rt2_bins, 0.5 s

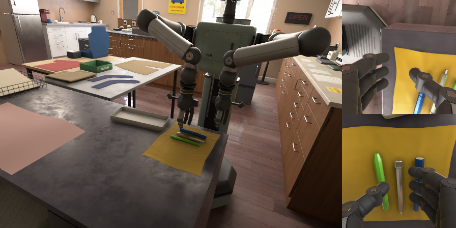R 475 -43 77, -1 -1 -100, -100 -1 1, 29, tips 0 -24 145, 23 23 147, 0 23 147, -23 23 147. L 367 107 72, -1 0 -100, 100 0 -1, 30, tips 0 25 145, 23 -23 147, 0 -23 146, -23 -23 146. Base. Camera 1266 226 527, -83 -35 -44, -42 90 8

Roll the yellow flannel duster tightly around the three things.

0 61 87 128 130 129 128 194 128 128 128 128 128 128 128 128 128 128 128 128 128 128 128 128 128 128 194 128 128 128 128 128 128 128 128 128 128 128 128 128 128 128
